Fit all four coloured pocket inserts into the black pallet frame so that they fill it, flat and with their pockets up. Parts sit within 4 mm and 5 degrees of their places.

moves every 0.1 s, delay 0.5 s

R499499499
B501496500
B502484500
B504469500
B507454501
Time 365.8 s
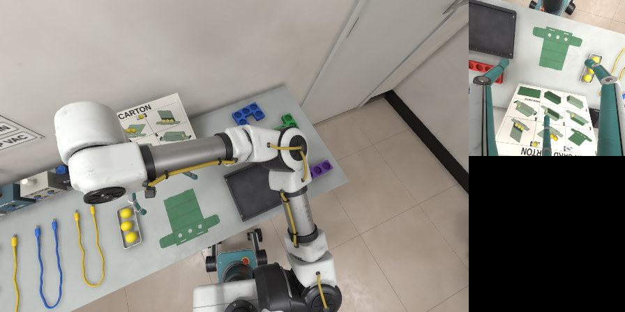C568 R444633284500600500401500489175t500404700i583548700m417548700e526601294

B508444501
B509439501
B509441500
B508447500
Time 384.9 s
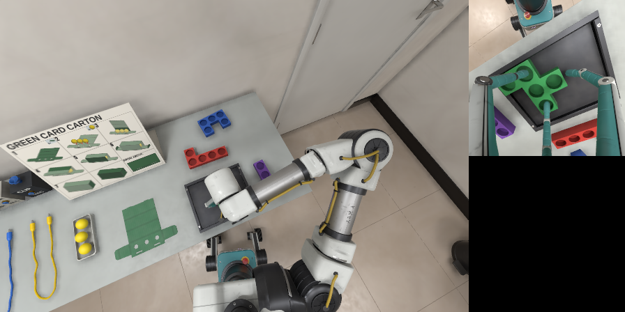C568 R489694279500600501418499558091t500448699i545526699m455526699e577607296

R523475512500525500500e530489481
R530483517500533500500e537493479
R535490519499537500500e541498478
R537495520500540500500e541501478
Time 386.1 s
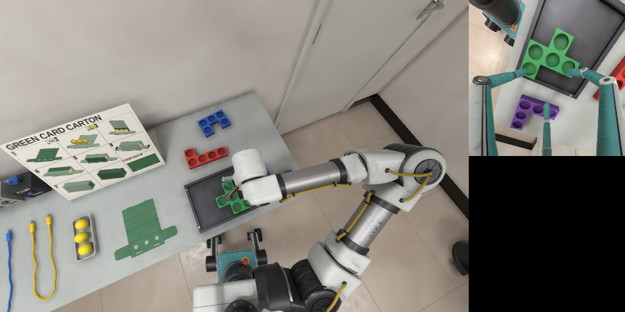C568 R508683289500600501474499597099t500444699i549528699m451528699e597602284

R532501518500535499500e523509482
R526504515500529499500
R521508512501523499500
R514510507501515500500
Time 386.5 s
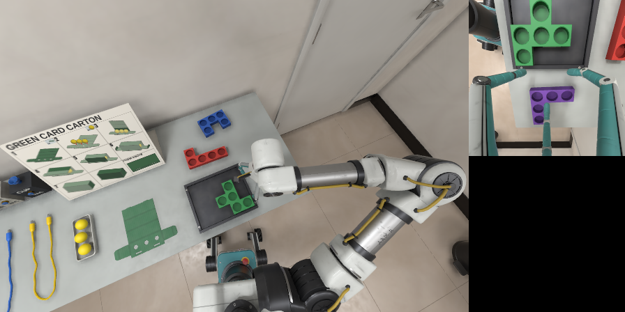C568 R521683296499600500522500598099t500444699i549528699m451528699e610606275

R508511503501509500500
R503509501
R501506500
hold
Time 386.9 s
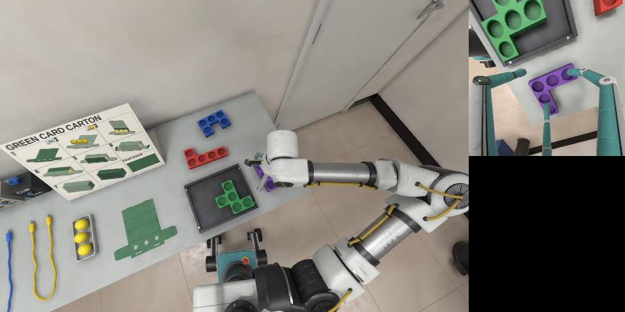C568 R530684301500600500553500585099t500444699i549528699m451528699e616608270

hold
hold
hold
R498501498500501500500
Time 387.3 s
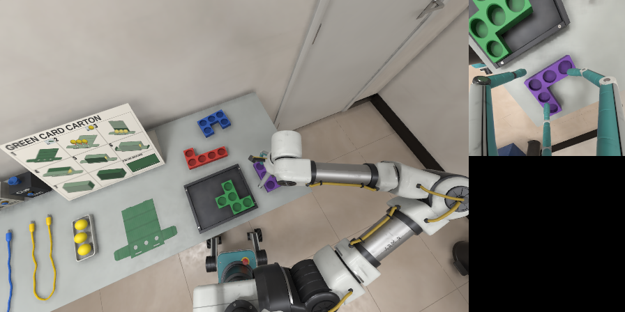C568 R532687302500600501559500581099t500444699i549528699m451528699e617610270

R497504497
R497507497
R497509497
R498511497
R499513497
R499513498
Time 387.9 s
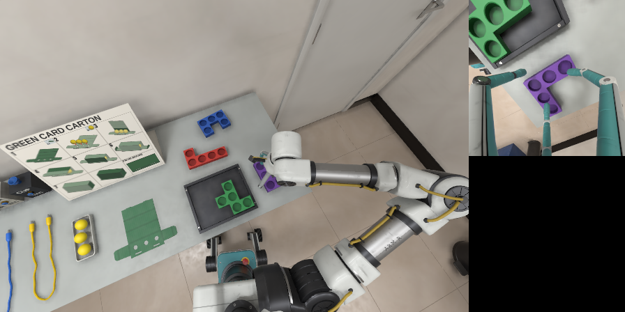C568 R532688303500600501559499580099t500444699i549528699m451528699e617610270

R499512499
R499510499
R499508499t500504500i497499500m503499500
R499506499t500509500i492496500m508496500
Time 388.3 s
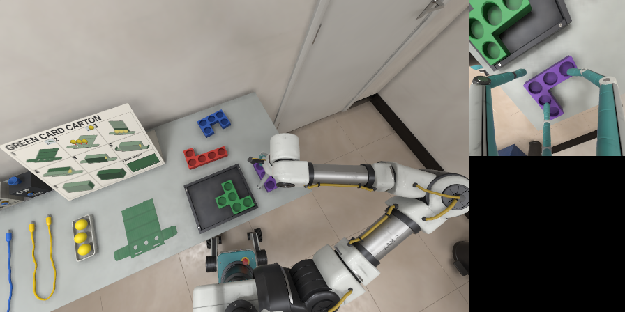C568 R531691302500600501560500580099t500444699i549528699m451528699e617612271

Rt500513500i489494500m511494500
Rt500512500i490494500m510494500
Rt500512500i490494500m510494500
Rt500503500i495497500m505497500
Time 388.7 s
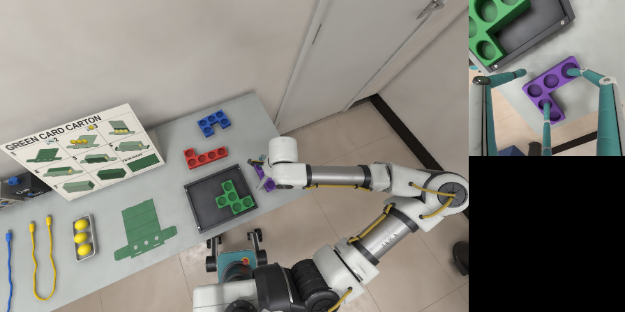C568 R531694302500600501560500580099t500444699i549528699m451528699e617613272

Rt500513497i477488495m523488495
Rt500528491i457477486m542477486
Rt500538486i443471476m557470476
Rt500535488i444473477m557471476
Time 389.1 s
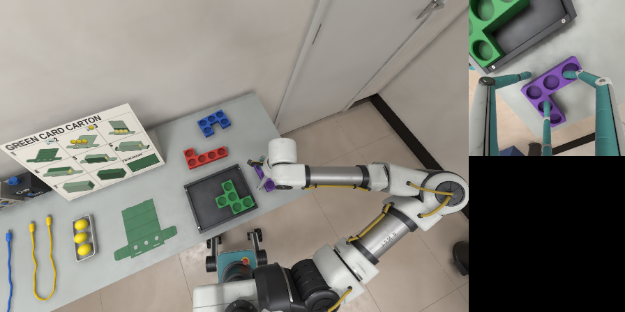C568 R531696302500600501560500580074t500459699i539522699m461522699e617614272

R499498499t500533489m558471476
R499494499i444475477
R499487499
R499476499500499500500t500532490e501490493
